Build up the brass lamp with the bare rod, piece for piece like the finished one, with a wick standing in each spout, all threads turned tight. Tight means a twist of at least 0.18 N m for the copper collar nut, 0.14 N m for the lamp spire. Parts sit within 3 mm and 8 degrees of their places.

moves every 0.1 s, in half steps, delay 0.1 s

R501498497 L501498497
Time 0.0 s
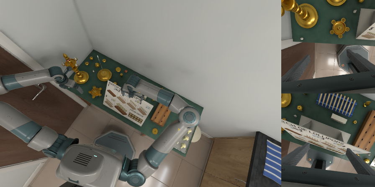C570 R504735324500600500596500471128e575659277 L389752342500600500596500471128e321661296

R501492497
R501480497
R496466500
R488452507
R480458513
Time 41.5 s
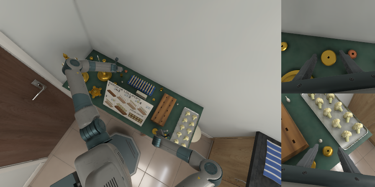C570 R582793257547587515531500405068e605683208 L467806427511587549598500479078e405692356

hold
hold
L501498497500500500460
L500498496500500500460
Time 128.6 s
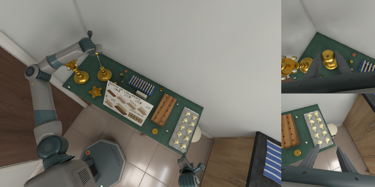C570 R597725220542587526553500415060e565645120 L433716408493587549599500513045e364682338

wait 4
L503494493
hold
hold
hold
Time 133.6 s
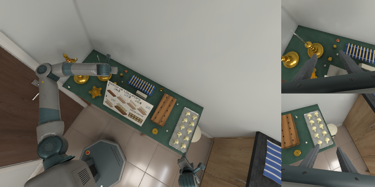C570 R597725220542587526553500415060e565645120 L465730378504587550600500494078e378685343

L637502421500520500500
L636504419500522500500e632506513
L631504412500522500500
L628504407500522500500
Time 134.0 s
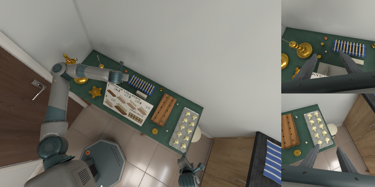C570 R597725220542587526553500415060e565645120 L486730366509587549599500483078e398687346

L622504401500522500500
L618504394502522499500
L612504389502522499500e620508485
L607504385500522500500e621504479
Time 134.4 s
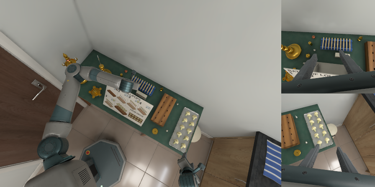C570 R597725220542587526553500415060e565645120 L506731352514587548596500472078e417688346

L600504380499524498500e617502473
L595506376499524498500e615502469
Re502502503 L589504370499522498500e611484467
L582508365500522500500e609478463
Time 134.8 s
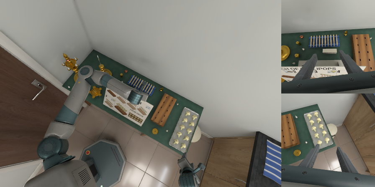C570 R597725220542587526553500415060e565644120 L522732334520586546592500460078e435689342

L578504363500522500500e610476458
L571508360500522500500e607472453
L568512362500522500500e603478446
L566520363500522500500e604492443
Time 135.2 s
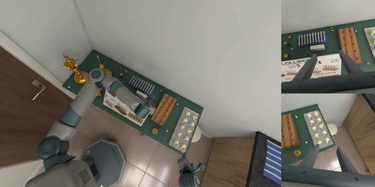C570 R597725220542587526553500415060e564645120 L535734313525586544586500450078e452685336

L564534364499522498500e600510438
L565546369499522498500e597524433
L560564376499520498500e588538434
L557578387500520500500e581546434
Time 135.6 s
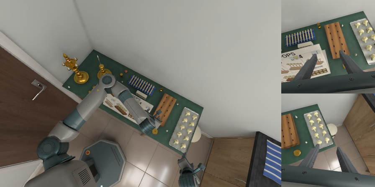C570 R597726220542587526553500415060e565645120 L546738293530586541580500440078e468685327

L551600403500520500500
L542616420500520500500
L536630440499520498500
L528638457499520498500
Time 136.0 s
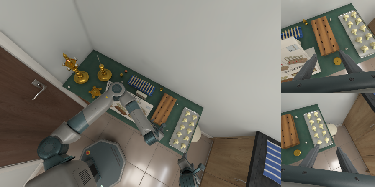C570 R597726220542587526553500415060e565645120 L555752276533586538573501432078e479693317

L523644469499518498500
L519644477499518498500
L516638481499514498500
L512628485499512498500
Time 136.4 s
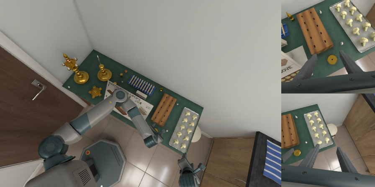C570 R597725220542587526553500415060e565645120 L560774270537586534566501425078e481707313

L506602491499510498500
L502576496
L499544498
hold
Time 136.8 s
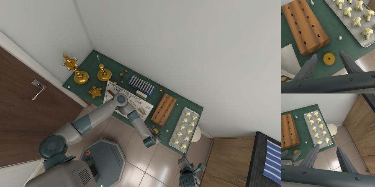C570 R597725220542587526553500415060e565645120 L562792268539586531562500422078e480718310

hold
hold
hold
hold
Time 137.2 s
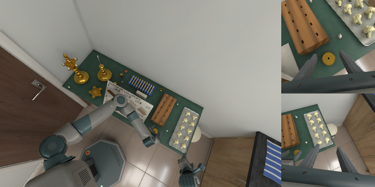C570 R597725220542587526553500415060e565645120 L562795268540586531562500421078e480720310

hold
L497498502
L496498505
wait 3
L497508499e504500495
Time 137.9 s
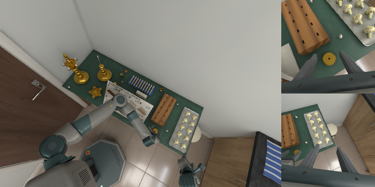C570 R597725220542587526553500415060e565645120 L561795269540586531562500421078e479720310

L497518499
L498536501
L497550502
L497552502
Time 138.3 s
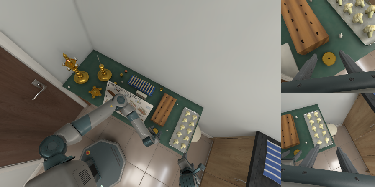C570 R597725220542587526553500415060e565645120 L562798269540586531562500421078e479720310

L497544499
L498530501
L497518499
L497508499
